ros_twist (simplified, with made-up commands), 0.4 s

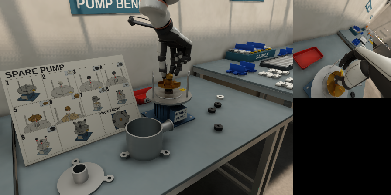R 656 62 194, -1 0 -100, 4 -100 0, 41, tips 28 37 177, 33 99 179, 9 99 178, -14 57 94, -30 55 84. Base. Camera 215 708 426, 61 -68 -41, -75 -66 -1

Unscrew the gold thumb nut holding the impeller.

twist: {linear: {x: -0.039, y: 0.065, z: 0.007}, angular: {x: 0.00, y: 0.00, z: 0.00}}
gripper: {position: 0.045}
thumb: {thumb_x: -0.012, thumb_y: -0.004, thumb_z: 0.000}
index: {index_x: 0.000, index_y: 0.000, index_z: 0.000}
middle: {middle_x: 0.000, middle_y: 0.000, middle_z: 0.000}
ring: {ring_x: 0.000, ring_y: 0.000, ring_z: 0.000}
little: {little_x: 0.000, little_y: 0.000, little_z: 0.000}
cmd_vel: {linear: {x: 0.000, y: 0.000}, angular: {z: 0.000}}
